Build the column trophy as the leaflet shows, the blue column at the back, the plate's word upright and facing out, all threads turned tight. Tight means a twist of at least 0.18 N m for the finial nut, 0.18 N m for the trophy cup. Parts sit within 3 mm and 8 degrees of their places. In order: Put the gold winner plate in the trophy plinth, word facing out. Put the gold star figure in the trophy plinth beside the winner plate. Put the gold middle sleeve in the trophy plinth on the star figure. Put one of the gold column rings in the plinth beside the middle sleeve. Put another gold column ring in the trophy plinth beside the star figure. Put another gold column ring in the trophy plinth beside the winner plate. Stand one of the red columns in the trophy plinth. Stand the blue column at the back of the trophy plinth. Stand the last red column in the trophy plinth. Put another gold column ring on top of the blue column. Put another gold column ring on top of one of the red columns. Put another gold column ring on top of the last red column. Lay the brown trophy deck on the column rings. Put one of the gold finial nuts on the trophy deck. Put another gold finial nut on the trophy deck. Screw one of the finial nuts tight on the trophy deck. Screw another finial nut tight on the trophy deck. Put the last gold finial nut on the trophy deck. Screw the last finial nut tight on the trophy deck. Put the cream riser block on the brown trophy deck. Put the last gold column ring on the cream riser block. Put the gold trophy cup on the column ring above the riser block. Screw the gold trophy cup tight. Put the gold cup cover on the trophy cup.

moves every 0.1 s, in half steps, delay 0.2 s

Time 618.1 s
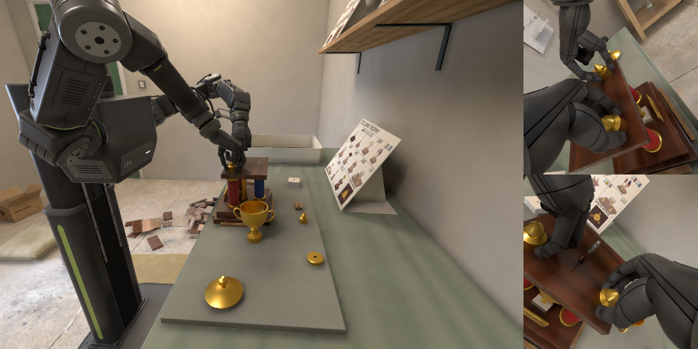C522 R474562422499600500600501493019t512523604i521554605m505554604r492534551l483533546e430479361 L476562451501600500490500599017t513476604i521446605m504446605r492466552l482467548e442508539

R499498498499548498500t505524491m499491496r500500498l500501498 L498498499500546500500
R499498498500548500500 L498498499500546500500t500475490m501512495r500500498l500500498
R499498498500548500500 L496498499502546499500e523514477
R498498499500548500500t509524491r499501499l500501499 L496498499502546499500t496475490i497516495r500499498l500499498
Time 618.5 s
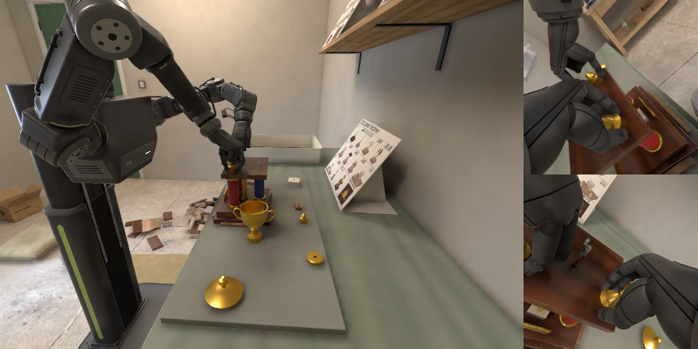C522 R474562422500600500595500470018t509524604i521554605m505554604r492534549l482534544e431477367 L476562451501600500513500599017t517475604i521445606m503447605r492466550l482467545e445512538

R498498501500548500500 L494498500502548499500
R498498501500548500500t510524490m500493497 L494498500500548500500
R500498500500546500500 L494498500501546502500t492475489i497516494r500499499l500499499
R500498500499536498500t513524490i497490496r500501499 L494498500501536502500
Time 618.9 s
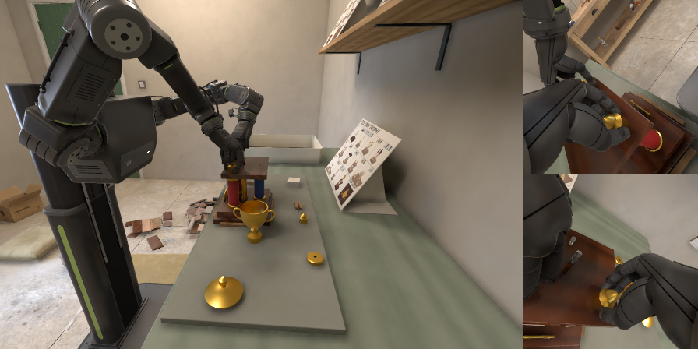C522 R474562422499600500585501448017t507524603i521553605m505552603r491535548l482535543e432477373 L476562450501600500537499593016t520475604i521445606m503448605r492465548l482466543e448514534

Re503500524 Lt490475490
Li497513495e507498488
R500498500t516523491i497489496m500492497r500501500
Lt490475489
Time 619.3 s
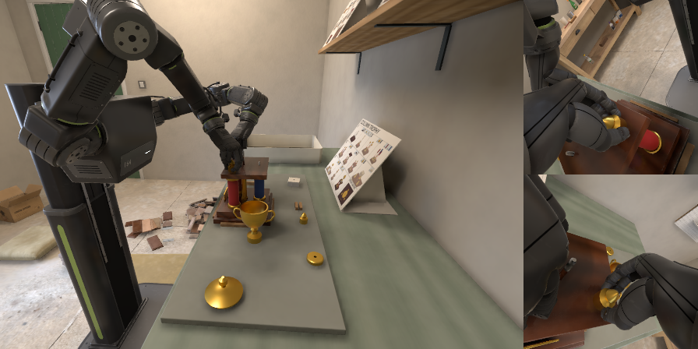C522 R474562422500600500575500434016t506526603i520554605m505552603r491535547l482535543e434477378 L476562450500600500552500585015t519475604i520447605m504447605r492464547l482465543e451516531

hold
Rt512518494i499490497m500496498 Lt493479492i499509497m501510496
R503498503500500500500t505507498i500496499m500499499 Lt496492498i500504499m501504499
Rt500499500i500501500m500501500 L499500498500498500500t500501500i500499500m500499500
Rt500499500m500502500
Rt501499500i500502500m500502500 Lt499501500i499499500m499498500
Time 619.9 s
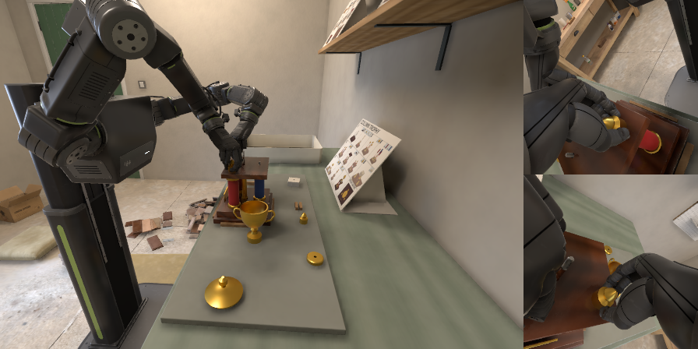C522 R473562422500600500574500433016t507525603i520555605m505551603r492536547l482535543e433477378 L476562450500600500553500585017t519476605i520447605m504447605r492464547l482465543e451516531

Rt502499500i500503500m500502500 Lt498502500i500498500m500498500
Rt503496500i500506500m500505500r500499501l500500501 Lt498505500i500495500m500495500r500500501l500500501
Rt505494501m500509502r500498503l500499503 Lt495508500i500492500m501493500r500500503l500501503
Rt506494501r500498505l501498503 Lt495505500i500494500r500501503l501503503
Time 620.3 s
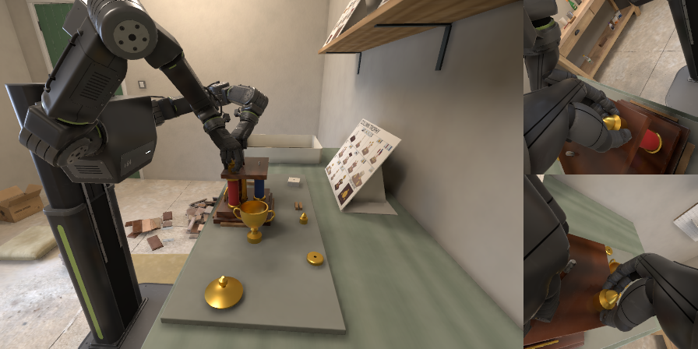C522 R474562422500600500574500433022t506522603i519557605m505554603r492536547l482535543e433477378 L476562450500600500552500585021t519478605i519444605m504444606r492464547l482465543e451516531

Rt504497501r500499505l500499503 Lt496502500m501497500r500502505l500501503
Rm501501500r500500503 L498496499r500501504l500500503
Rr500500502l500500501 L498486501r500500504l500500503
R498498499t500498500i501503501m500503500r500500502l500500501 L498474499r500500502l501500503
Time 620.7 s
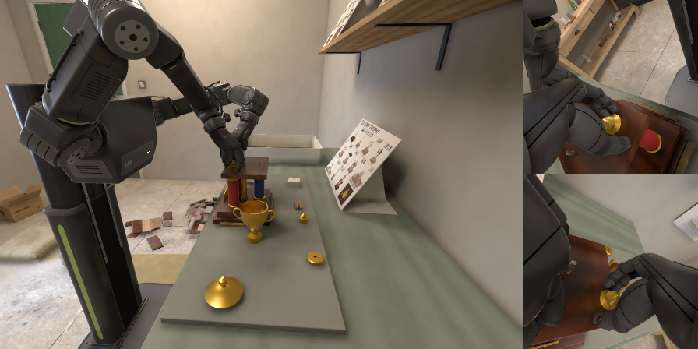C522 R474562422500600500574500433035t512515604i519562605m505562605r492534552l482533546e433477379 L476562450500600500552500585034t514485605i520437605m505438606r492466551l482467546e451516531

R498486499l500500501 L503456495t499500500r500500502
R498472501500498500500t500498500r500500502l500500501e483486498 L508444492t499502500i500498500m500498500l500500501
R501452504500484500500i500501500l500500501e473478487 L525444487500492500500t499507500i500493500m500492500
R505436509500470500500l500500501e468476476 L541454484502482499500t500512500i500488500m500487500
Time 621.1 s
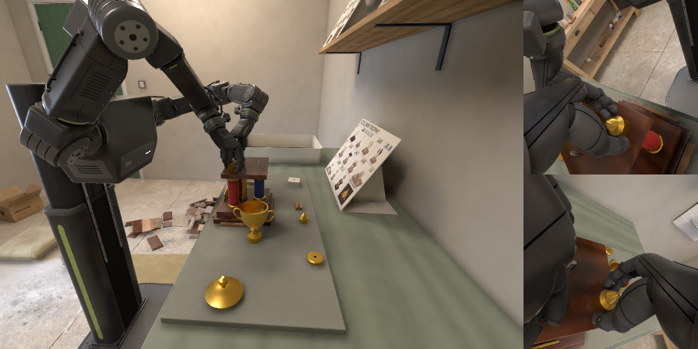C522 R474562422500600500574500433038t512514604i520564606m505564605r492534554l482533547e433476379 L476559450500600500552500585034t513484605i520437605m505438606r492466555l482467549e450515531

R517434518500458500500l501499502e477484469 L560472492502470499500t500512500i500488500m500488500
R532440524500452500500 L572486499500460500500
R551460527500450500500 L578498513500454500500e502494493
R567478523502448499500 L580504526501450502500e498496501
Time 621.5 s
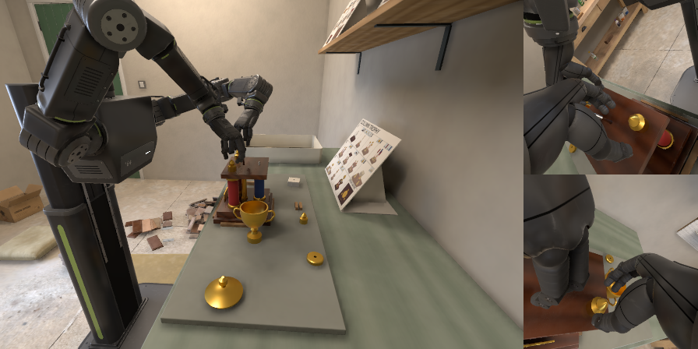C522 R475554424500600500582500442040t512513604i520565606m505565605r492534556l482533549e429473376 L481551449500600501546499589057t513495605i520426606m505426606r492466556l482467550e452512527

R576498512501446498500 L578506534501448502500e495496505
R580510496501446498500 L576506541501448502500
R581518484499446498500 L572506544500448500500
R580524476499446498500 L570508549500448500500
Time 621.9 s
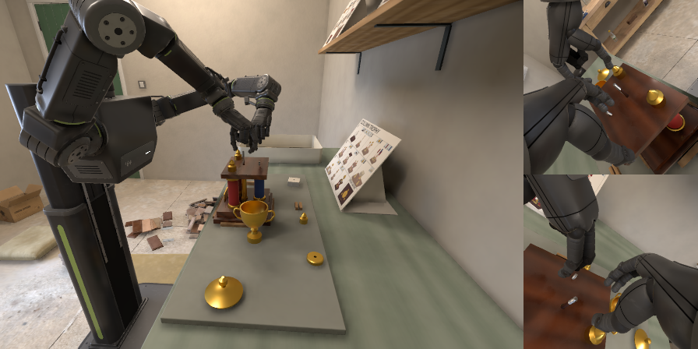C522 R484549428499600500594501467040t512513604i520565606m505565605r492534556l482532550e431476372 L494552452498600501522500597063t512499605i520423605m505423606r492466556l482467550e452511527

R577530472501446498500 L568508552500448500500
R574536469501446498500e530558450 L567510554500448500500
R572542468502446499500e529562455 L566510557500448500500
R570546468501446498500 L564510557500448500500
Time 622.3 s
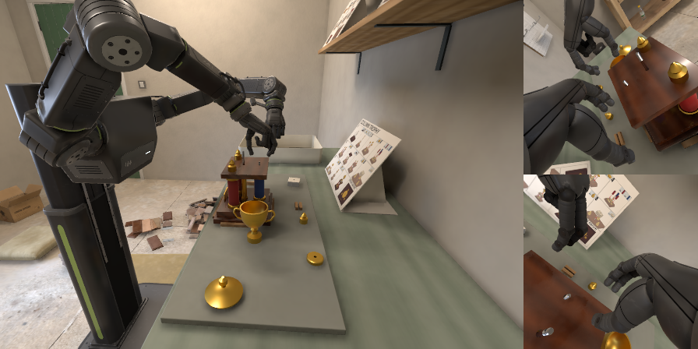C522 R497552425499600499600501495040t512513604i520565606m505565605r492534556l482532550e436483364 L505553459497600500495500600063t512499605i520423605m505423606r492466556l482467550e450512529

R566550469501446498500 L562512558500448500500e494498508
R564556470501446498500 L560514560499450502500e495500505
R559560473501446498500 L556518561498450501500
R556566476501446498500 L554520562498450501500
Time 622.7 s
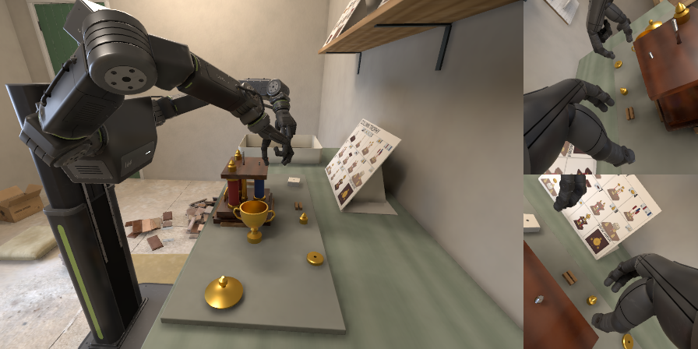C522 R508558421499600500597501524040t512513604i520565606m505565605r492534556l482532550e440493358 L516555468497600499468500595063t512499605i520423605m505423606r492466556l482467550e449512531

R552570479501446498500 L551528563500448500500
R549574482502446499500 L544538560500448500500
R544576486502446499500 L536550554500448500500
R542578488502446499500 L527562546498448501500e494508510
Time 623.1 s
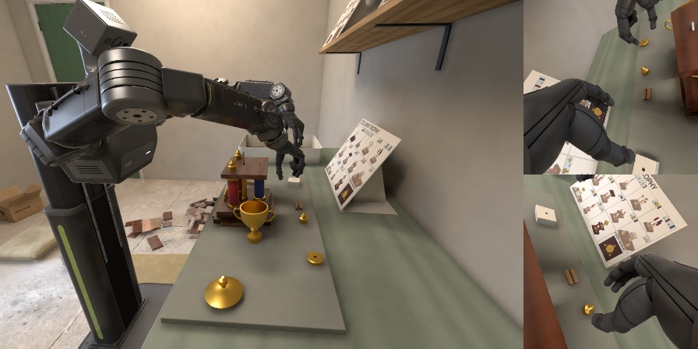C522 R517568418500600500586500551040t512513604i520565606m505565605r492534556l482532550e445506354 L525558477496600497443500582063t512499605i520423605m505423606r492466556l482467550e448512533

R539580489501448498500 L518572536498448501500e499504504
R535580492499452498500 L511578526498448501500e501506502
R529572494499464498500 L505582517498450501500e503518503
R522558496 L501582512498450501500e505526503
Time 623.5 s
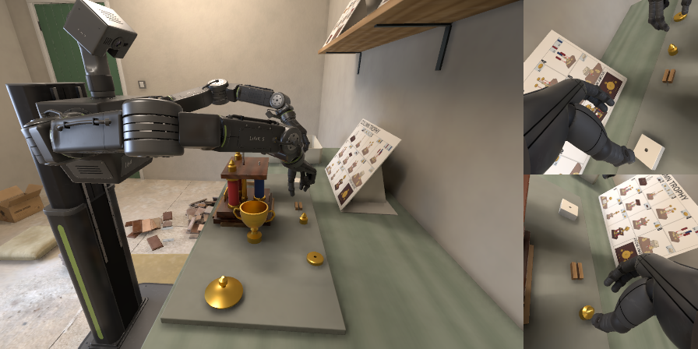C522 R524580416499600500568501573040t512513604i520565606m505565605r492534556l482532550e450522355 L530567485496600495423500564063t512499605i520423605m505423606r492466556l482467550e447514534

R512538497 L500576508498454501500e506528500
L497568505498460501500e508528498
L496558501498466499500e511528495
L498548499498470499500e511530495
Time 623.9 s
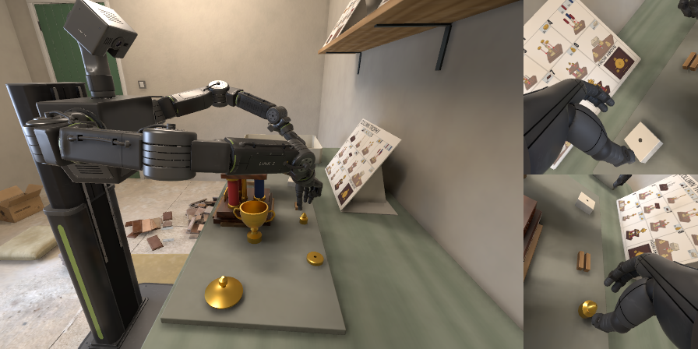C522 R529590415499600500556500583040t512513604i520565606m505565605r492534556l482532550e453533360 L531580488497600493409500541063t512499605i520423605m505423606r492466556l482467550e448516535

R498500499 L498532499e509524495
L498518499500488500500e505516496
hold
hold
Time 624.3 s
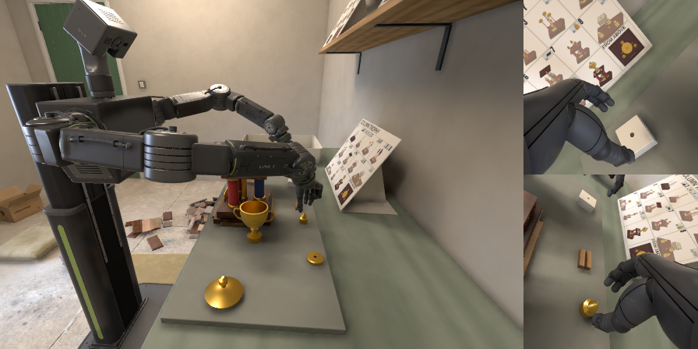C522 R529591415500600500556500583040t512513604i520565606m505565605r492534556l482532550e453533360 L531588488498600492403500525063t512499605i520423605m505423606r492466556l482467550e449520535

hold
hold
R498520499
R498540499
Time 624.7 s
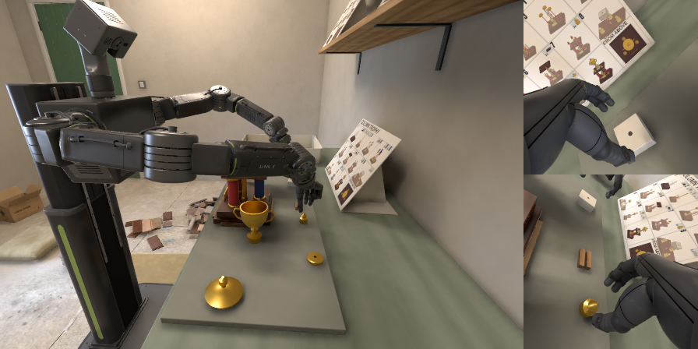C522 R529591415500600500556500583040t512513604i520565606m505565605r492534556l482532550e453533360 L531589488498600492403500523063t512499605i520423605m505423606r492466556l482467550e449521535

R498560499
R499562498t500503500i500497500m500498500
R498552499t500505500i500494500m500495500
R498534501t500505500
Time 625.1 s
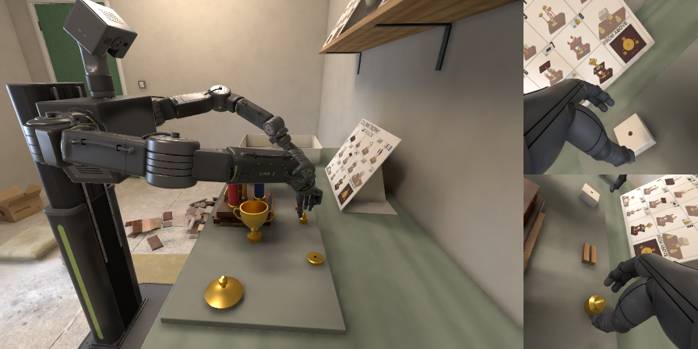C522 R529597415500600500556500583040t512513604i520565606m505565605r492534556l482532550e453536361 L531589488498600492403500523063t512499605i520423605m505423606r492466556l482467550e449521535

Rt500505500i500494500m500496500
Rt500504500i500494500m500496500
Rt500504500i500494500m500496500
Rt500504500i500494500m500496500
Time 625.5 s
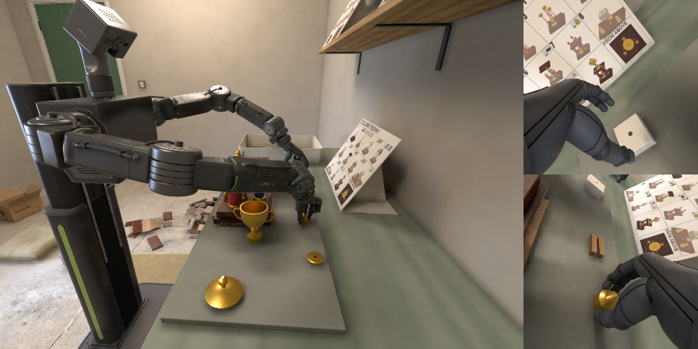C522 R529602415500600500556500583028t513519605i520558606m505560605r492534556l482532550e453541363 L531589488498600492403500523063t512499605i520423605m505423606r492466556l482467550e449521535

Rt500500499i500498500m500496500
Rm500496500
Rm500495500
Rt500501500i499497499m501500500
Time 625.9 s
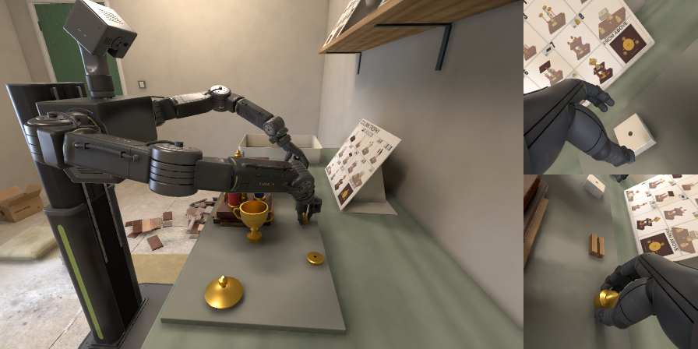C522 R529603415500600500556500583022t512520604i520554606m505555605r492534556l482532550e453541363 L531589488498600492403500523063t512499605i520423605m505423606r492466556l482467550e449521535

Rt501509499i499494499m500498499r500500499l500500499
Rt501516497i499492498m500496498r500500497l500500498
R496496499t501514497i499493498
R496486499t502513497i499492498m500494498l501500498
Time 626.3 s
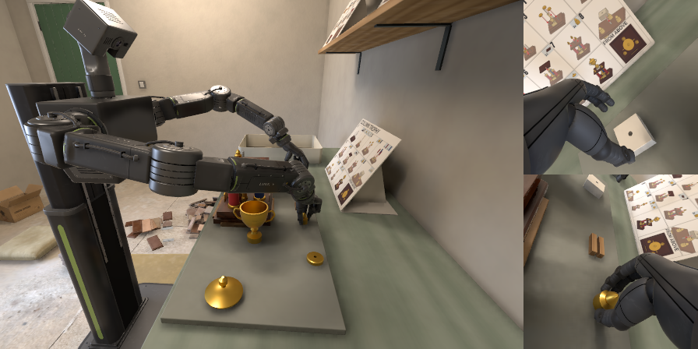C522 R529603415500600500556500583021t512520604i520553606m505554605r492534555l482532549e453541363 L531589488498600492403500523063t512499605i520423605m505423606r492466556l482467550e449521535

R494468500r500500498l501501498e498480494
R486438502r500500498e495456483
R476408504i498492497r500500498l500500498e494438472
R463380510502496499500t502514497i498491497r500500498l500500498e488422466
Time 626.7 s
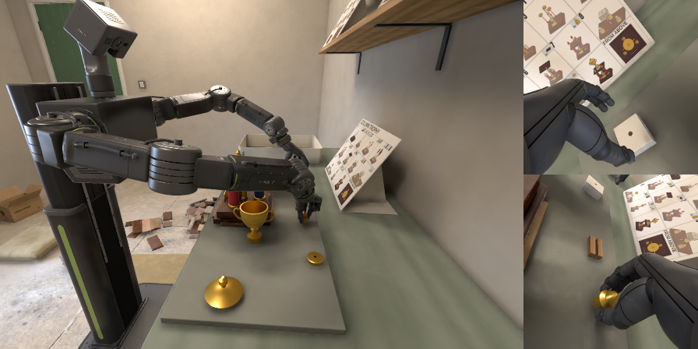C522 R529600415500600500556500583019t512521604i521552606m505553605r492534552l483533547e453540362 L531589488498600492403500523063t512499605i520423605m505423606r492466556l482467550e449521535

R452366515502490499500t502516496m500493497r500500498
R442362524500478500500t502518495i498490497r500500498l500501498
R432364531500464500500t502519495m499492497r500501498
R421374543501456502500
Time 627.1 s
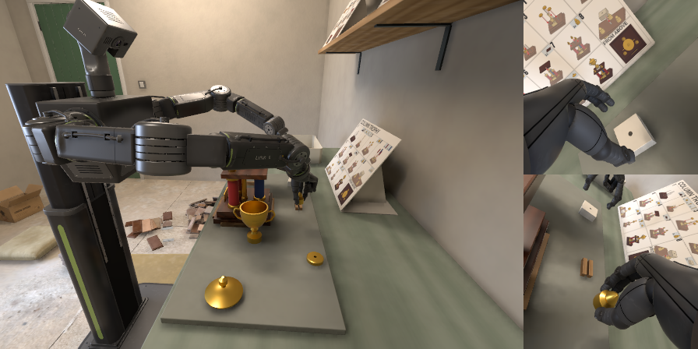C522 R524583417501600500554499584019t512521604i520552606m505553605r492533550l482533545e452529357 L531589488498600492403500523063t512499605i520423605m505423606r492466556l482467550e449521535

R409386554501450502500i498489496l500501499e491454498
R398406566501448502500e492460502
R391424572500448500500r499501499e496466507
R396442568499452502500e499476511
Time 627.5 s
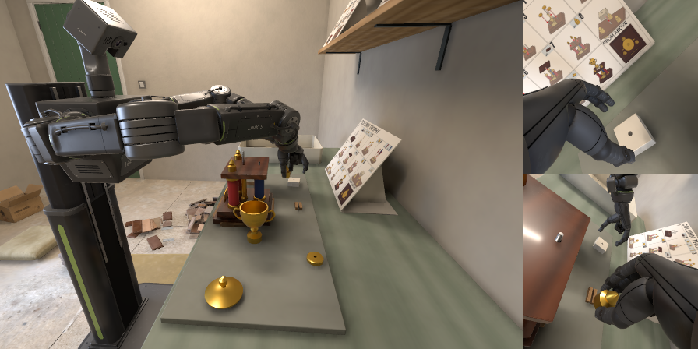C522 R513564423501600500534499594019t512522605i520552606m504553605r492534548l482535543e449520353 L531589488498600492403500523063t512499605i520423605m505423606r492466556l482467550e449521535

R410456556501460502500e501484510
R434474539501472502500
R456492522501482502500
R476500511
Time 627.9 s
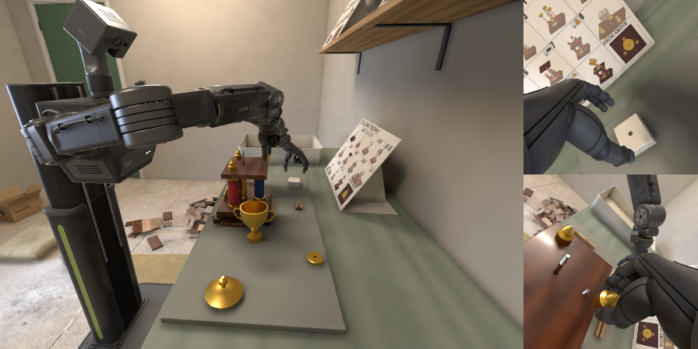C522 R498555433501600500511500599019t512522605i520552606m504553605r491535547l482535543e448515354 L531589488498600492403500523063t512499605i520423605m505423606r492466556l482467550e449521535

Rt502513496i499492497m501495498r500501499
hold
hold
hold
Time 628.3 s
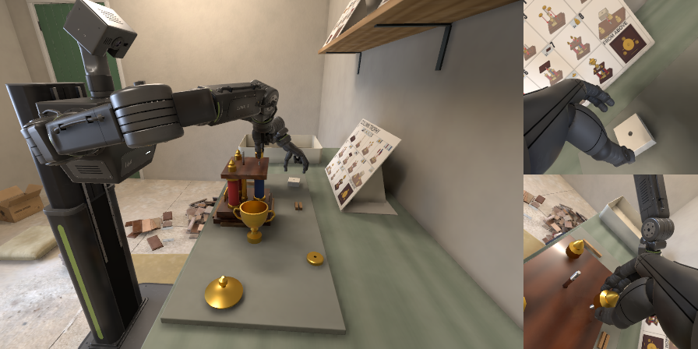C522 R494555435500600500505500600019t512521605i520552606m505553605r491536547l482535543e448514354 L531589488498600492403500523063t512499605i520423605m505423606r492466556l482467550e449521535

R499510498501500502500
R499518498502502506500
R500522500
R500518500
